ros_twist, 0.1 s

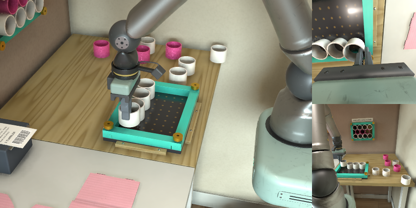R 485 102 79, -1 0 -100, 0 100 0, 4. Camera 203 1015 747, 18 -81 -55, -97 -23 3

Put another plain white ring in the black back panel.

twist: {linear: {x: -0.001, y: 0.003, z: -0.038}, angular: {x: 0.00, y: 0.00, z: 0.00}}
gripper: {position: 0.000}
